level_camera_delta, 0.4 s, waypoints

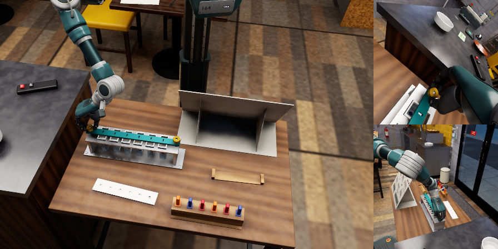R -333 972 825, 1 100 0, -100 1 2, 19, tips 14 30 124, 24 64 125, 5 63 125, -10 40 62, -21 39 56. Base. Camera 1099, 3 75 66, 100 -4 0

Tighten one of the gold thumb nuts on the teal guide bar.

R498500499500608500485t503519494i498491498m501491497r500500496l500500497 B500500500
